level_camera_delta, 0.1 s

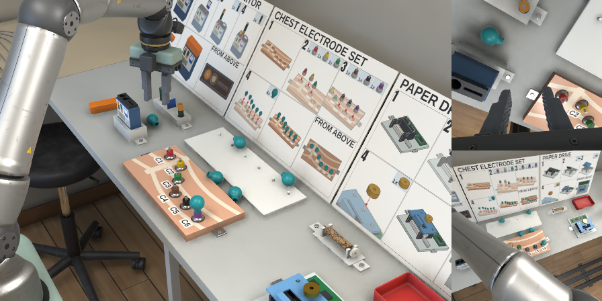R -174 747 1374, -5 99 -10, 90 0 -43, 37. Camera 1707, -1 55 84, 100 2 0

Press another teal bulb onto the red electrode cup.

R489504537488475504500
